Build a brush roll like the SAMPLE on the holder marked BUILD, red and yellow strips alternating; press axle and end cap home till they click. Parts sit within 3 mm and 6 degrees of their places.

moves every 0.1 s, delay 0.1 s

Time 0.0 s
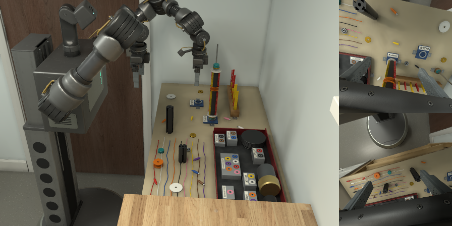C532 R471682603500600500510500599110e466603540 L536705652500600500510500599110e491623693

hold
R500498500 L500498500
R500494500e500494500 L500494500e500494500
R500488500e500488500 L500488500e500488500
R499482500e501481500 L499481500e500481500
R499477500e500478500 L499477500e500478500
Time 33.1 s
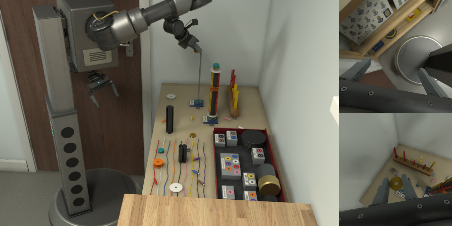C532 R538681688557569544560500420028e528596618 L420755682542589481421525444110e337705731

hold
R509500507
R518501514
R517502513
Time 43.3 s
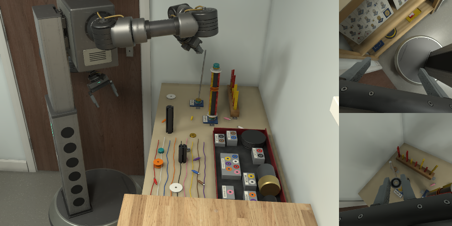C532 R539681685550569551572500430024e537617599 L420755682542589481421525444110e337705731

R501499507
R501500504
R500499503
hold
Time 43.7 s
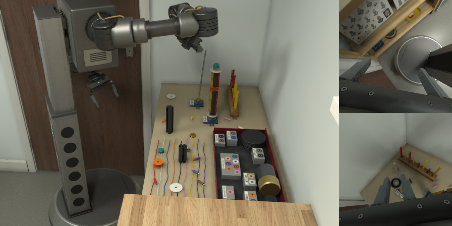C532 R539681688549569553573500432024e536617601 L420755682542589481421525444110e337705730

hold
hold
hold
hold
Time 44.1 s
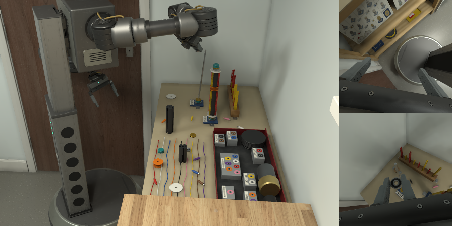C532 R539681688550569553573500432024e536617601 L420755682542589481421525444110e337705730

R506500505498500503500
R512499510496500505500
R514499512496499505500
R512499510497499504500
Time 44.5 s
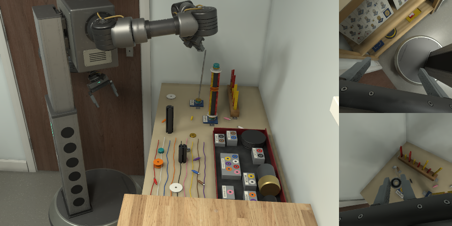C532 R543681691546574550573501432024e536616602 L420755682542589481421525444110e337705730

R508499507498500503500
R506499504498500502500
R504500502
R503500502499500501500
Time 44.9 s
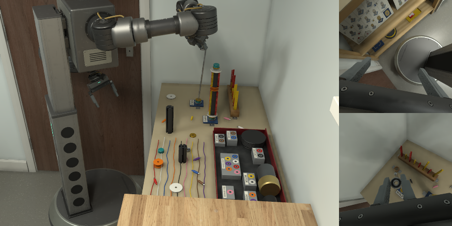C532 R545680693543576548573501432024e536616603 L420755682542589481421525444110e337705730

hold
hold
hold
R507502507
R513503513
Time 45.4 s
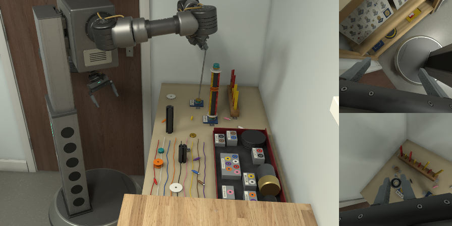C532 R546681694543577548573501432024e536616604 L420755682542589481421525444110e337705730

R512504513
R506503508
R501504502
R500504499
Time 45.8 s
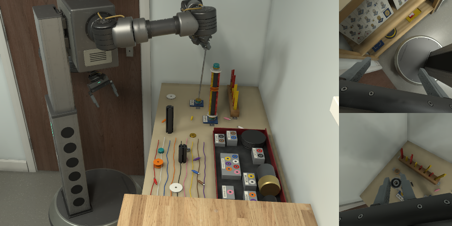C532 R550682698543577547573501432024e536618607 L420755682542589481421525444110e337705730

R499505499
R500505500
R500504500
hold
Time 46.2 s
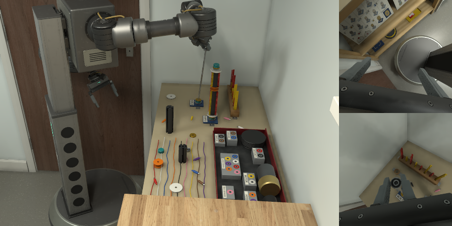C532 R550683698543576548573501432024e536619606 L420755682542589481421525444110e337705730

hold
R499506499
R499508499
R497509497500500500500
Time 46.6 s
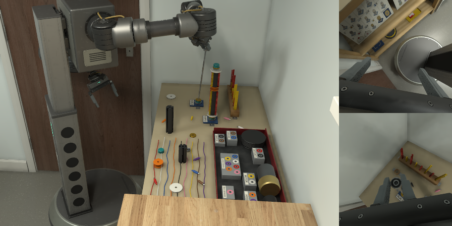C532 R550684698543576548573501432024e536619606 L420755682542589481421525444110e337705730

R494509494501500499500
R492510492501500498500
R492509492501500498500
R494508493502500497500
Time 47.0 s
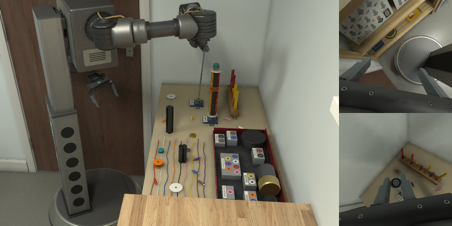C532 R547686695545574549573501432006e536622604 L420755682542589481421525444110e337705730

R493503494503500497500
hold
hold
hold
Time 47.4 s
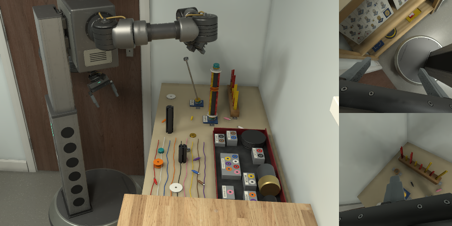C532 R545687694548571552573500432000e537623603 L420755682542589481421525444110e337705730

hold
hold
hold
hold
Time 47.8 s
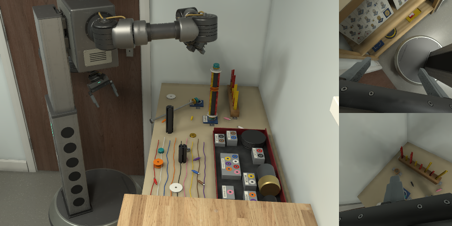C532 R545687694548571551573500432000e537623603 L420755682542589481421525444110e337705730

hold
hold
hold
R497505497508510507530
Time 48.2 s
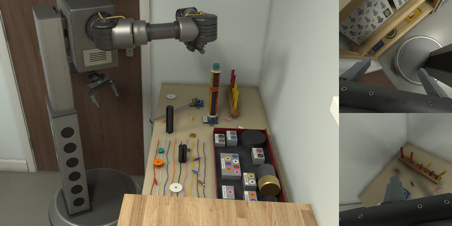C532 R545687694548571551573500432000e537623603 L420755682542589481421525444110e337705730

R493511495516521515500
R491515493520526520500
R491514493520526520500
R491514493520526519500
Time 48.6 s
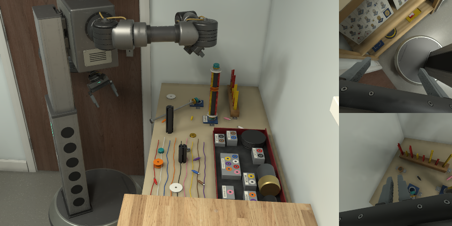C532 R542691692547570553550529418026e537631599 L420755682542589481421525444110e337705730

R491514494519526519500
R492513495516523517500
R494511496514518514500
R496508497510513510500
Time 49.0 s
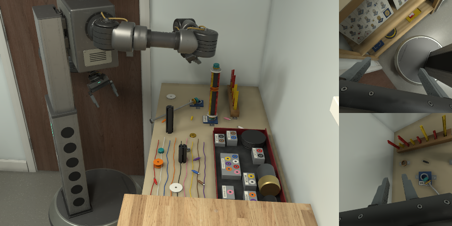C532 R539697689548569554511557418030e537639597 L420755682542589481421525444110e337705730

R497506497507510507500
R498503499505506504500e500501499
R498503499503504503500
hold
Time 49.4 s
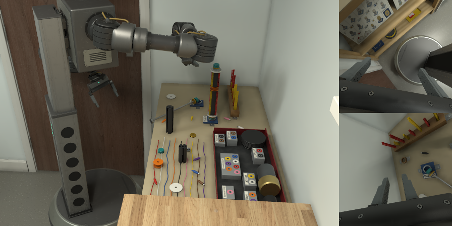C532 R538699689549568555496565424030e536641596 L420755682542589481421525444110e337705730

hold
hold
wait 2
R500499501
hold
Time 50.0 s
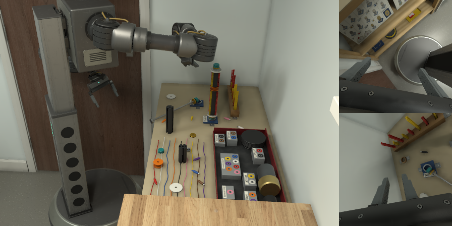C532 R538699688549568555494565424030e536641597 L420755682542589481421525444110e337705730

hold
hold
R497508497508510507500
R494516494515521514500
R491521492520528518500
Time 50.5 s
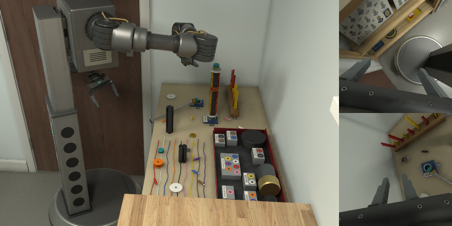C532 R538700688549568555489567427030e536642596 L420755682542589481421525444110e337705730

R491520493520528518500
R491521493520528518500
R491520493520527518500
R491520493520527518500
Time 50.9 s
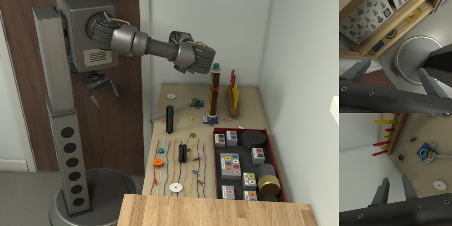C532 R534709685553566553444575464030e533657594 L420755682542589481421525444110e337705730

R492521493519528518500e491528498
R492523492519528519500e488530497
R491525492519528519500e484533494
R490527492518528518500e483537492
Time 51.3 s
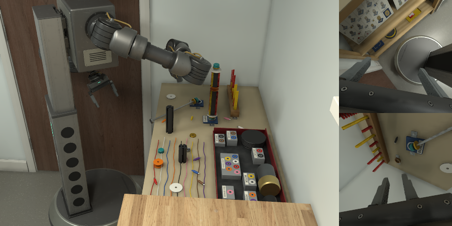C532 R531718682556566550421560509030e528670592 L420755682542589481421525444110e336705730

R491527492518529518500e482534490
R491528492518529518500e483530488
R491528492518529519500
R491527493519528518500
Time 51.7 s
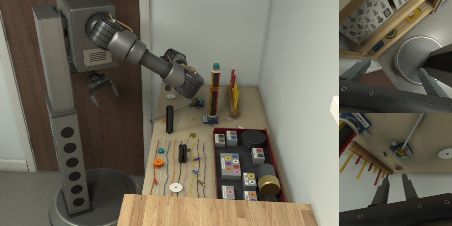C532 R527729679558569544422532553030e520682588 L420755682542589481421525444110e337705730

R492526494518527517500
R494527495513520513500
R494529496508512508500
R497525497504505503500
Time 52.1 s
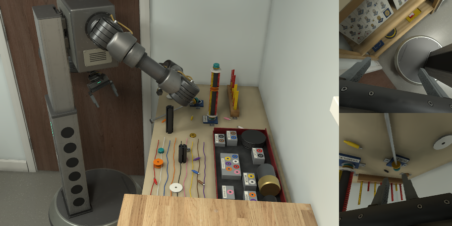C532 R524740677556573540440503580030e520682586 L420755682542589481421525444110e337705730

R500520499
R500514500e506491509
R500510500e503495507
R499506500e502497505
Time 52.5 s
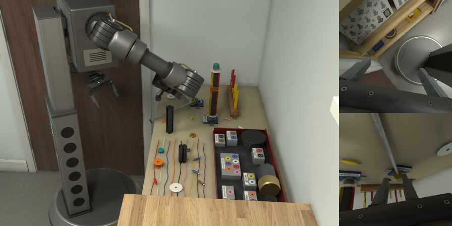C532 R524747676556572540442500582030e523678590 L420755682542589481421525444110e337705730

R500504500e501498503
Re500500501
hold
hold
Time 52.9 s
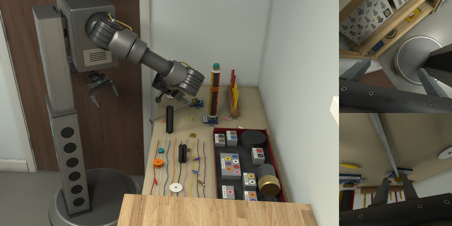C532 R524749676556572540442500582030e524677591 L420755682542589481421525444110e337705730

hold
R498507500
R497513500500499500500
R497516499500498500500e504493513
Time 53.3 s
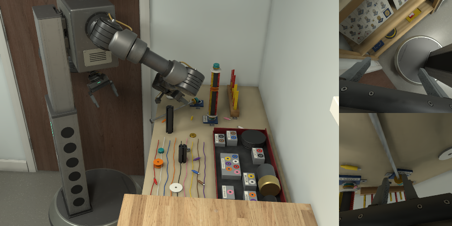C532 R523752676556572540442500581030e524676593 L420755682542589481421525444110e337705730

R497516499e503494514
R497516500500499500500
R499515500
R500509500
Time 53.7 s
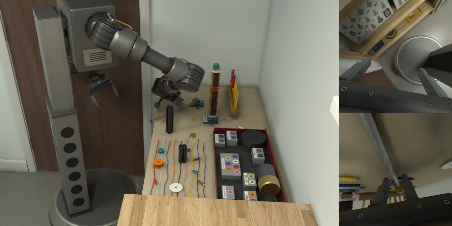C532 R522758676556572541441500580030e525675598 L420755682542589481421525444110e337705730

hold
hold
R499500500500500500470
hold
R500500500
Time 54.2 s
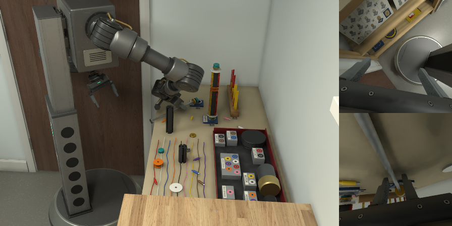C532 R522759676556572541441500580029e524675598 L420755682542589481421525444110e337705730

hold
hold
hold
R500498500
R499489499
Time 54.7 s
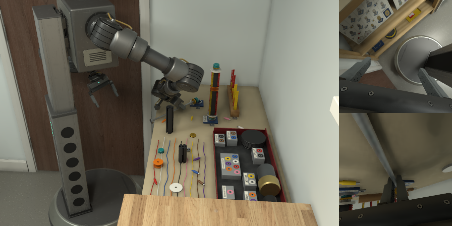C532 R522759676556572541441500580007e524675598 L420755682542589481421525444110e337705730

R498479499
R499476499
R499480499
R499485499
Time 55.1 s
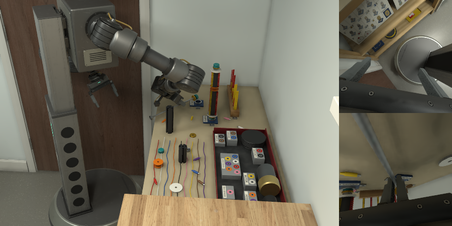C532 R522752675555572541441500580007e525675593 L420755682542589481421525444110e337705730

R499490500
R500494500
R500496500
R499497500
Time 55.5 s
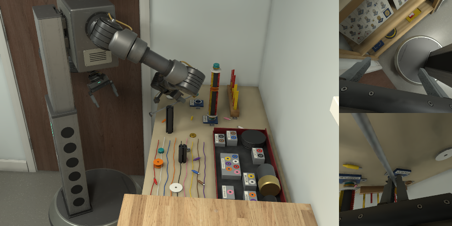C532 R522748675556572541441500580007e524676591 L420755682542589481421525444110e337705730

Re502498502
hold
hold
hold
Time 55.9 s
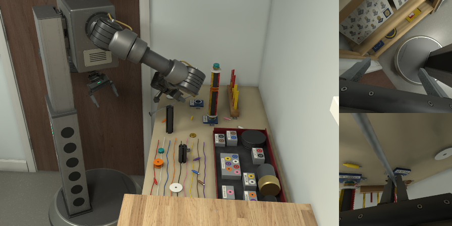C532 R521747675556572541441500580007e525675591 L420755682542589481421525444110e336705730

hold
R497488504
R495475509e483525488
R493467511e470542486
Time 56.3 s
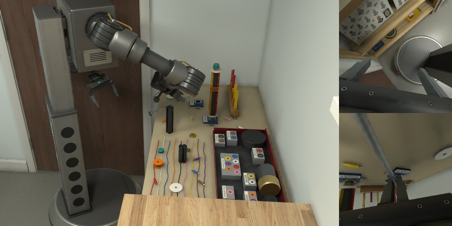C532 R521745677555572541440500580007e522680589 L420755682542589481421525444110e337705730

R494468510e458553491
R496470510e445559497
R498472508499499498500e439557504
R500476506495494496500e443546511
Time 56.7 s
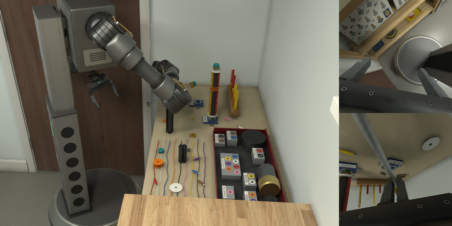C532 R518733680555573541440500580007e500703586 L420755682542589481421525444110e337705730

R500479504490488492500e454532517
R501484503486484490500
R501487503485482489500
R501489503484482489500
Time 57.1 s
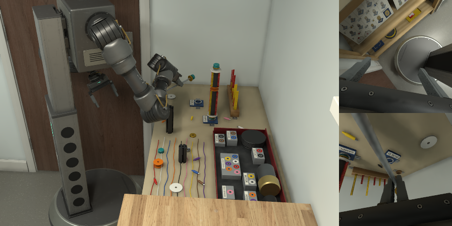C532 R518727681555573540430514570007e486712591 L420755682542589481421525444110e337705730

R500490502484481489500
R500492501483481489500
R501494501484481489500
R502493502484481489500
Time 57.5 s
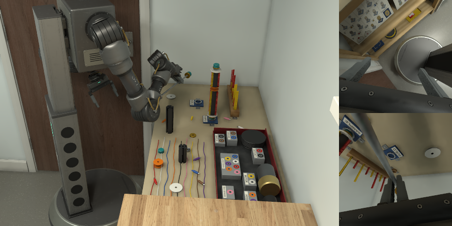C532 R518723682555574538418541539007e476716600 L420755682542589481421525444110e337705730

R502494501484481489500
R502496501484481489500
R502496502484481489500
R503496502484481488500
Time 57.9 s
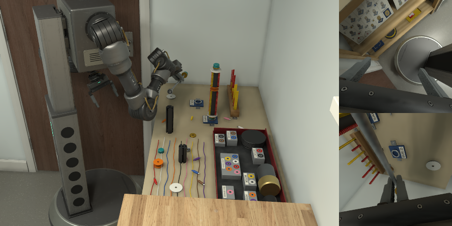C532 R519722683556574537419557510007e474717603 L420755682542589481421525444110e337705730

R503497503484482488500
R503498503484481488500
R503499503484481489500
R503499503484481488500
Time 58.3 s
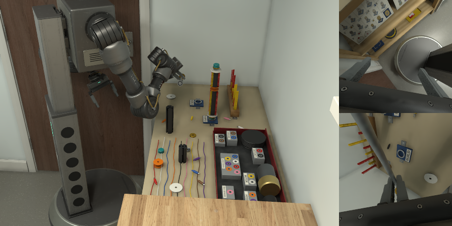C532 R520721684559572536433569471007e477716606 L420755682542589481421525444110e337705730

R504499504484482488500
R505499504484482488500e518493499
R504500504484481488500
R504500504485481488500e520491495
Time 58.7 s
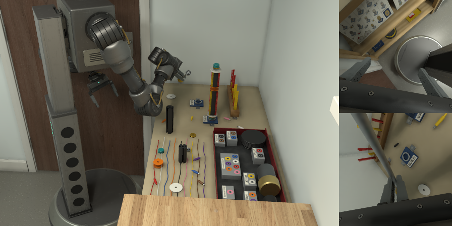C532 R522721686561571535453568445007e481714606 L420755682542589481421525444110e337705730

R504500505485481489500e522489495
R504500505485481489500e525486493
R504499505485481488500e528484493
R505500505485481487500e529482495
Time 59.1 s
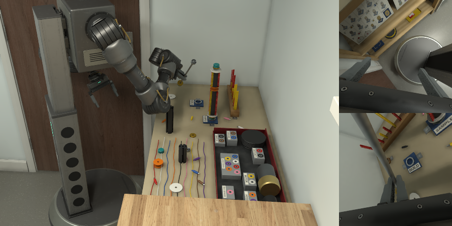C532 R524721688563568537485558420007e493707603 L420755682542589481421525444110e337705730

R505500505485481488500e530480496
R504500505485480488500e532476497
R504500505486480488500e534471497
R504500506486480488500e536467500
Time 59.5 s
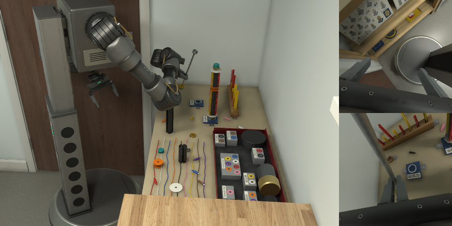C532 R525721690565565540513542410007e502701602 L420755682542589481421525444110e337705730

R504501506485481488500e536461504
R503501505485481488500e538453509
R503502505486481488500e538444512
R503505505487483490500e535441516
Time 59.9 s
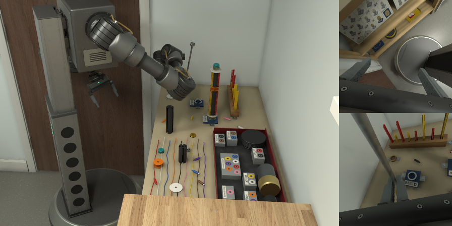C532 R527721692564562545546516413007e521679605 L420755682542589481421525444110e337705730

R503509504489487492500e527446518
R502512502494492496500e517458514
R502514500e509473509
R500513499e504484507
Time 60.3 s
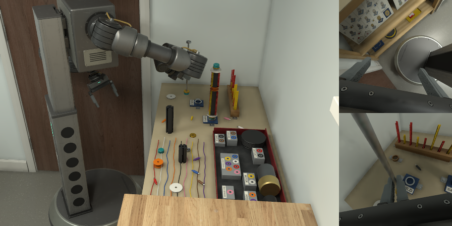C532 R528724694563561547560500420007e528664611 L420755682542589481421525444110e337705730

R500509499500500500500e501491506
R500506500e500495505
Re500497503
R499501500
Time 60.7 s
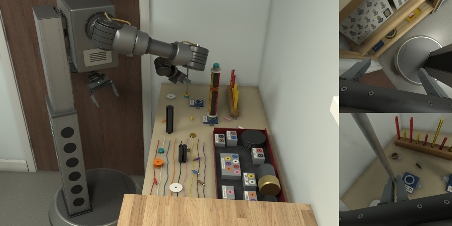C532 R528729693563562548560500420007e530659613 L420755682542589481421525444110e337705730

hold
hold
hold
R514502499
R529504498
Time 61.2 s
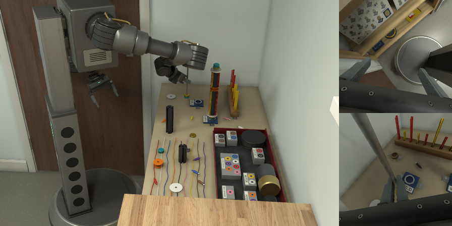C532 R528729693563562548560500420007e530657614 L420755682542589481421525444110e337705730

R539504497
R535506497
R524508497
R512510498
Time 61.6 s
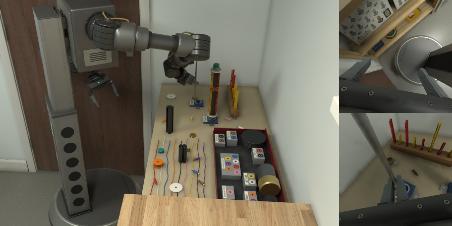C532 R542732693563562547560500420007e533647614 L420755682542589481421525444110e337705730

R504511499
R500510500
R499506500
hold
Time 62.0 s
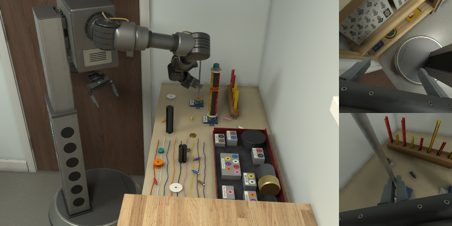C532 R544736692563562548560500420007e532648615 L420755682542589481421525444110e337705730

hold
R500503499
R500507500e499508497
R500510500e498512496
R500513500e498513496
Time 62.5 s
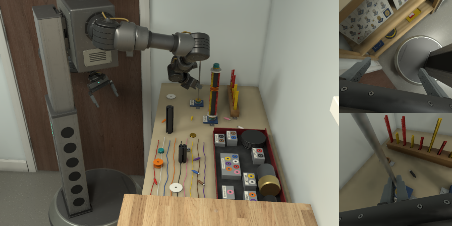C532 R544736692563561548560500420007e532650615 L420755682542589481421525444110e337705730

R500515500
R500518500
hold
hold
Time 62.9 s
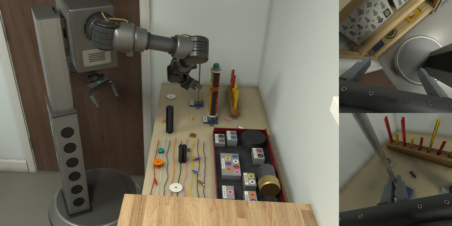C532 R544736692565559548560500420007e532651614 L420755682542589481421526444110e337705730

R499518499
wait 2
R499513499
R499507499
R499502499
